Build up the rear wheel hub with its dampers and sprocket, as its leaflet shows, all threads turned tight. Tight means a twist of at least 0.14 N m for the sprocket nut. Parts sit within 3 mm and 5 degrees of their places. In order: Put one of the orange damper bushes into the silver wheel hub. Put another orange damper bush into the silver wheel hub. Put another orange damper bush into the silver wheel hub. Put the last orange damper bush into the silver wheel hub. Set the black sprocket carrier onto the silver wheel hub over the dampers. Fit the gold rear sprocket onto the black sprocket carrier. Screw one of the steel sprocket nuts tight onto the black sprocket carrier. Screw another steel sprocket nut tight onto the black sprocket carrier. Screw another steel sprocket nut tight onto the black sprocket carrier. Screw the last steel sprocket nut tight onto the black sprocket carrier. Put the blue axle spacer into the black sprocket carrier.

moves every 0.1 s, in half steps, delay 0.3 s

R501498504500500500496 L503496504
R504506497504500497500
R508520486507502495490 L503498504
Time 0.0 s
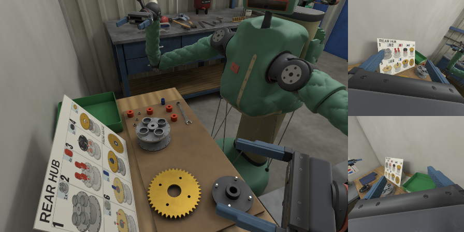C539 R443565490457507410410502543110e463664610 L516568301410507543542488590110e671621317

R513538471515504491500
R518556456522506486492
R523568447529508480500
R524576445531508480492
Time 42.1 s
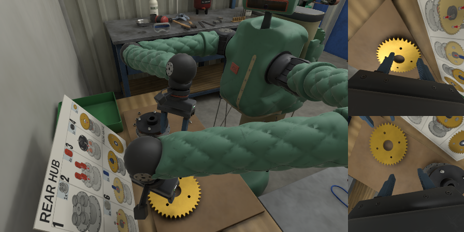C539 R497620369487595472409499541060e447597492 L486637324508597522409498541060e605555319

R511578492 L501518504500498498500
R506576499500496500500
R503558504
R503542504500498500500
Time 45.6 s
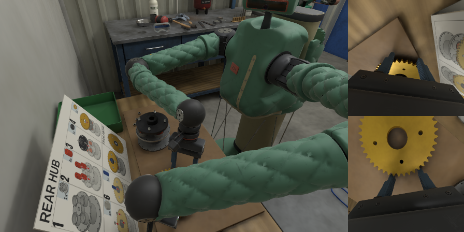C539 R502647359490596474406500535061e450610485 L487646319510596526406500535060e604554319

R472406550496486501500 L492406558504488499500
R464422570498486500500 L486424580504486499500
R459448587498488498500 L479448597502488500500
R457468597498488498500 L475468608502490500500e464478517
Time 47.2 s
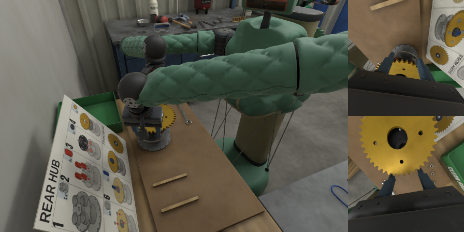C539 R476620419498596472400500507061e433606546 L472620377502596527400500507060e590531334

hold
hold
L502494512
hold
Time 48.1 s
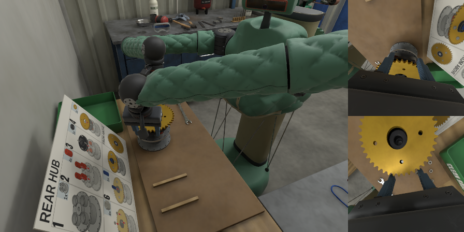C539 R475623421498596472400500507061e433607548 L472623379502596528400500507060e589532334

R501518496 L502518512
R501518496 L502518512
R501510496 L502510512
R501502496
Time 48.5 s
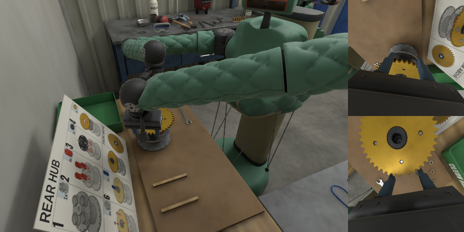C539 R475627421498596472400500508061e433609548 L472627379502596528400500507060e588533334

hold
hold
R501498508 L500496500e486522490
R503494516 L500492488502502500500e490522490
R502482522 L502476477496508503500
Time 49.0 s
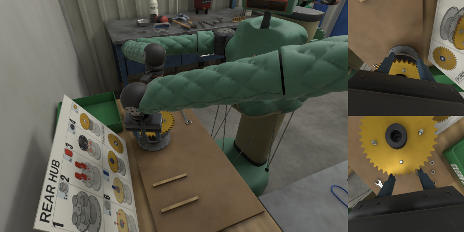C539 R475629421498596472400500507061e433610549 L472629379502596528400500507060e587533334

R502468522 L508460474489516506500
R504464520 L523456471485522509500
R503470516500498500495 L539464469483526509500
R490488510504494499500 L554474464481528509500e548500487
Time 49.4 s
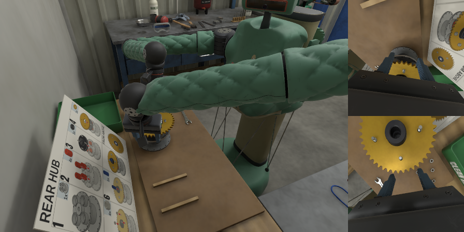C539 R475626424497596471400500508060e433609552 L472625375502597525401499513060e590533333

R473508509510490500483 L562480462479528510500e556504484
R453532511516482501500 L566482460480528512500
R439548513521476502488 L566480462479528510500
R430556517523474502500 L567480463481528509500
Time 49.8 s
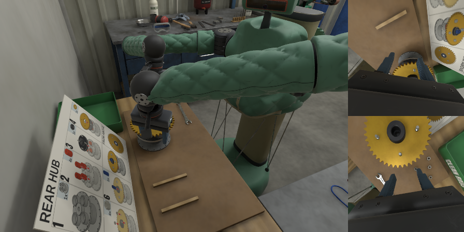C539 R473624426498597474400499504043e433608553 L482620367498599513405494532060e602531331

R426558518525474502491 L567478463479528510500
R432554516523474504500 L568480461479528510500e576524480
R447546512519478503500 L566480462481528509500e574532480
R469538508513486502500 L564480462481528509500e576536482
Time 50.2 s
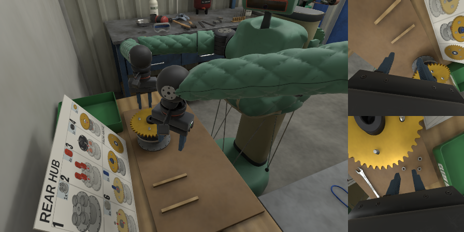C539 R459635429501599489401499486022e433610554 L496616359492600500415493551060e620532328

R485532507506492501500 L566478462479528510500e579540486
R497518505502496502500 L565478466479528510500e577546486
L559478469481526509500e572554485
L548482475485520507500
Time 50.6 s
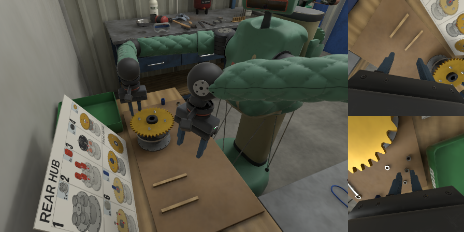C539 R451644430501600499403500474022e433612553 L509613350483598489427495568060e640540325

L533488482489514504500
L517492491494508501500
hold
hold
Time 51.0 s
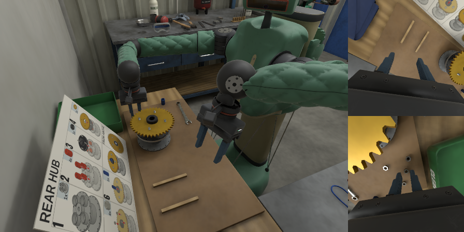C539 R451645430500600500404500474022e433612553 L519610344475595482439499579060e655550322

hold
hold
hold
hold
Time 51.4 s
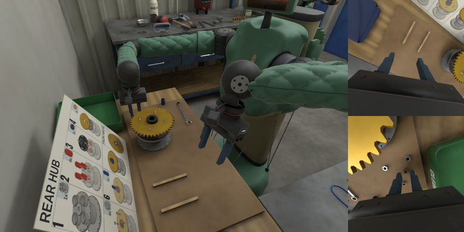C539 R451645430500600500404500474022e433613553 L520610344475595481440500580060e655551322

R502496502
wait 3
R501510504500502500500
R501522504
R501528504500502500500
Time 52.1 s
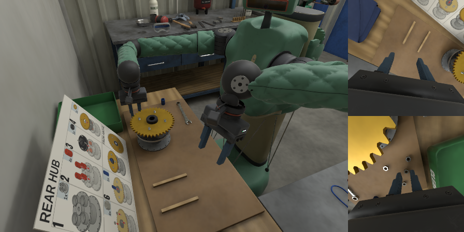C539 R451645430500600500404500474022e433612553 L520610344475595481440500580060e656551322

R500524502
R500514502
hold
hold
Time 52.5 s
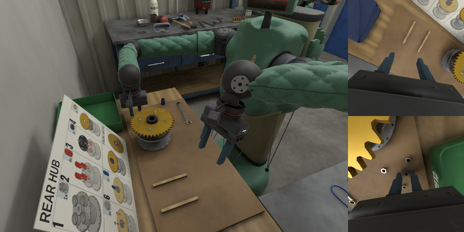C539 R451650430500600500403500475022e433615554 L520610344475595482440500580060e655551322

R500498502500500500478
hold
hold
hold
hold
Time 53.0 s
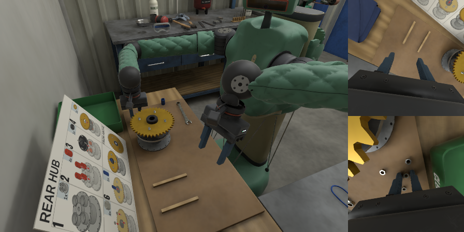C539 R451651430500600500403500475012e434615554 L520610344475595481440500580060e656551322

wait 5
R501480504500488500500
R501458504500472500500
R502426502498448500500
R508406497500430500500
R522394486500412500500
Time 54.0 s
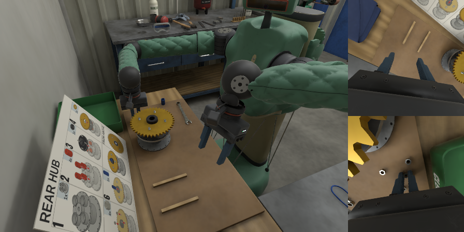C539 R451649430500600500405500469012e433614553 L520610344476595482440500580060e656551322

R542398472500400500500e501442447 Le487498498
R565420456500398500500e503410440
R581444443500402500500e508398433
R585464440500408500500e511432425
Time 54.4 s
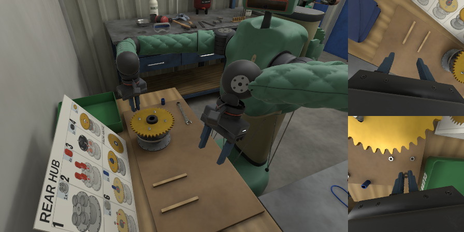C539 R454631428500600500433500426012e433603548 L520610344476595481439500580060e656551322

R578478447500418498500
R551496466500446498500
R529508482500474498500
R511508496
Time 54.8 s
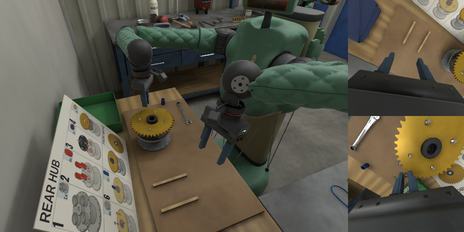C539 R470620416500600500495500400012e435588534 L520610344475595482439500580060e655551322

R506502501498498500500
hold
R500498502
hold
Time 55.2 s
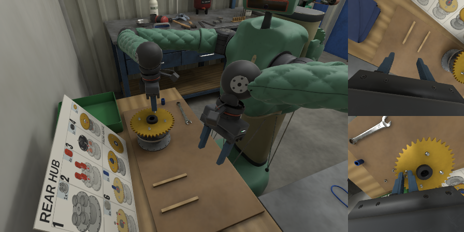C539 R475621413501600500513500401012e435589530 L519610344476595481440500580060e655551322

hold
hold
hold
R501502504
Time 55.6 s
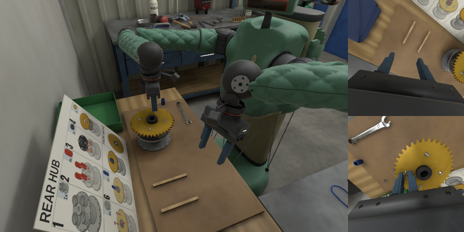C539 R475622412500600500513500401012e435590530 L520610344475595482439500580060e655551322

R500510502
R500514502
R502512502
R503506504
hold
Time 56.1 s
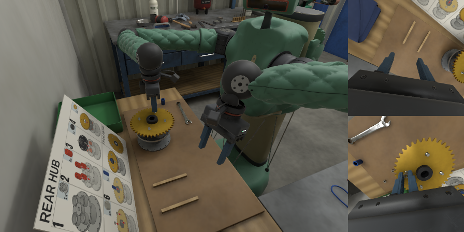C539 R475623412500600500513500401012e435591530 L520610344475595481440500580060e655551322

R501500504500500500500
hold
R501500504500508500500
R501500504500546500500
R501500504500588500500
R501500504500612500500
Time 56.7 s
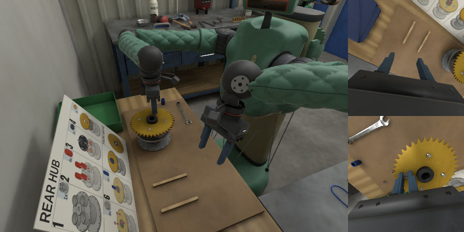C539 R475625412500600500513500401012e435591530 L520610344475595482439500580060e655551322

R501500504500618500500e502486498
R501500504500620500500
R501500504500620500500
R501500504500620500500
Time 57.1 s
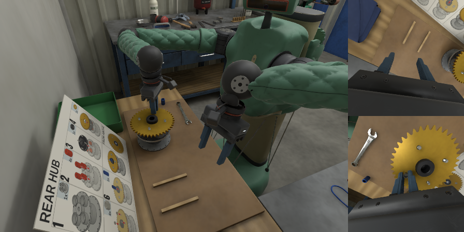C539 R475625412500600500454500411012e435589531 L520610344475595482439500580060e655551322

R501500504500618500500e503482495
R503500504500616500500
R503500506500618500500
R503500506500620500500
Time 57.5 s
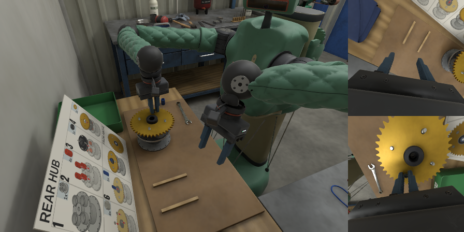C539 R475625412500600500403500475012e436584532 L520610344475595482439500580060e655551322

R501500504500620500500e505482493
R503498504500618500500
R503498504500620500500
R503498504500620500500e505478495
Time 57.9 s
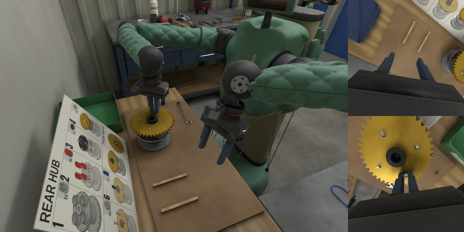C539 R475625412500600500416500554012e436580532 L520610344476595482440500580060e655551322

R503498504500618500500
R503498504500618500500
R502498502500614500500
R502498502500606500500e505478495
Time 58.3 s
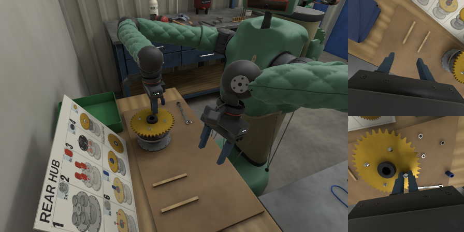C539 R475625412500600500485500599012e437574533 L520610344476595481440500580060e655551322

R500498502500576500500
R500498502500544500511
R500498502500518500500
hold
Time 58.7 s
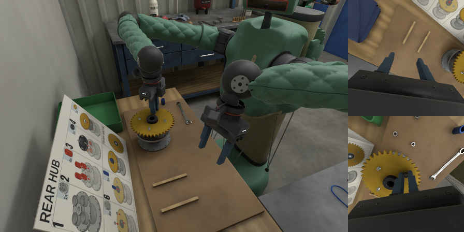C539 R475625412500600500558500581012e439569533 L520609344475595481440500580060e655551322

hold
R501496504500488500500
R501496504500450500500
R501498504500408500500
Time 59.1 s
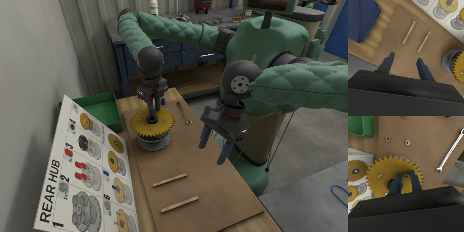C539 R475625412500600501568500574023e439569533 L520610344476595482439500580060e655551322

R500498502500386500500
R502498502500382500500
R502498502500382500500e494530491
R503496504500382498500
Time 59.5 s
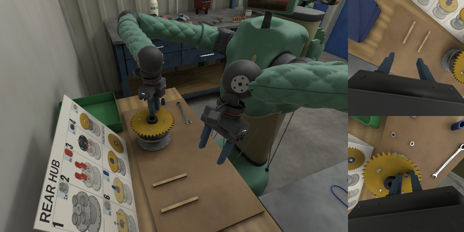C539 R475625413500600501531499595023e438573533 L520610344475595481439500580060e655551322

R501496504500384500500
R501498504498386500500
R500498502498382500500
R500498502500384500500e498524488
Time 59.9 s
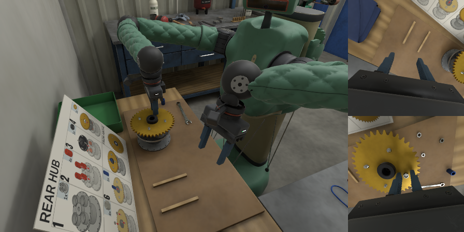C539 R475625412500600501451500587023e437578532 L520610344475595482440500580060e655551322

R500496502500382500500
R503498504500382500500
R503498504500384500500
R500496502500382500500
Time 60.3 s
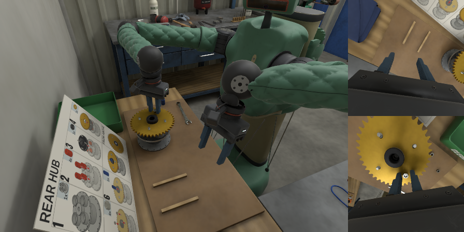C539 R475625412500600500402500522023e436583532 L520610344476595481440500580060e655551322

R500498502500384500500
R500498502500382500500e499520492
R501496504500384500500
R501496504500382500500
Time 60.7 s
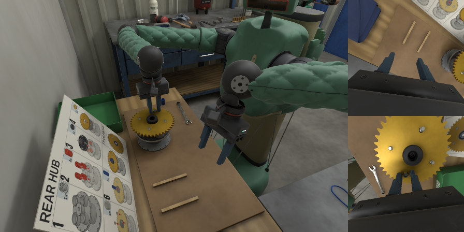C539 R475625412500600500418500442023e435588531 L520610344475595481439500580060e655551322

R502498502500382500500
R502498502500382500500
R500496502500384500500
R501496504500384500500
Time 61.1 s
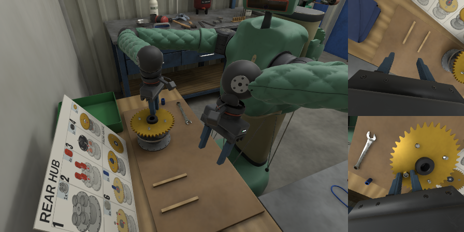C539 R475625412500600500488500401023e435591530 L520610344475595481439500580060e655551322

R501498504500384500500e501514492
R501498504500382500500
R500496502500386500477
R502496502500424500500
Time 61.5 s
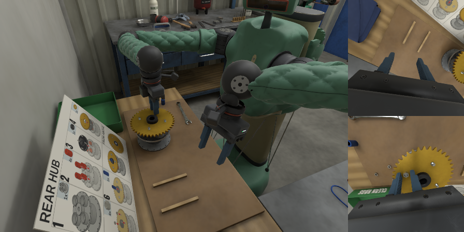C539 R475624412500600500564500423023e435594529 L520610344475595482439500580060e655551322

R500498502500468500500
hold
R501498504500506500500
R501498504500542500500
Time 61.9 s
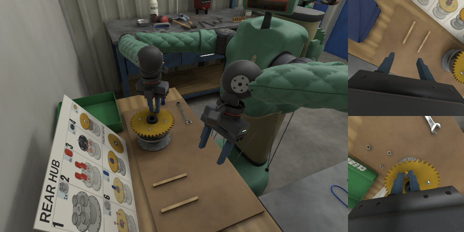C539 R475625412500600500598500478012e435596529 L520610344475595481440500580060e655551322

R501498504500586500500
R501498504500610500500
R501498504500616500500
R501498504500616500500e502484498
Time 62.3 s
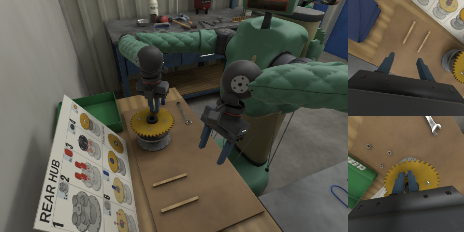C539 R475625412500600500592500460012e435595529 L520610344475595482439500580060e655551322

R501498504500618500500
R500498502500618500500
R500498502500616500500
R500498502500618500500
